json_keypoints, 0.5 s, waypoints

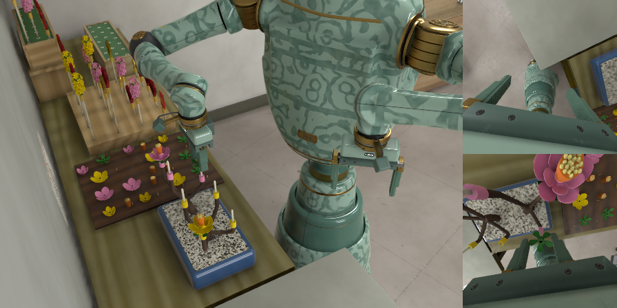R 378 -183 199, -1 1 -100, -43 -90 0, 44. L 294 222 261, 0 0 -100, 41 -91 0, 110. Base. Camera 1011 473 949, -59 -51 -63, -62 79 -6
{"right": {"points": [378.9, -183.9, 318.8, 391.7, -154.3, 198.9, 364.2, -211.6, 198.7]}, "left": {"points": [294.2, 221.3, 381.0, 320.6, 162.5, 260.7, 267.3, 281.1, 261.3]}, "base": [0.0, 0.0, 0.000]}

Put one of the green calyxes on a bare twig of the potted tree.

{"right": {"points": [378.0, -183.5, 287.6, 390.3, -155.0, 167.7, 363.9, -209.9, 167.4]}, "left": {"points": [294.1, 221.3, 381.0, 320.5, 162.5, 260.7, 267.3, 281.0, 261.3]}, "base": [0.3, 0.1, 0.000]}
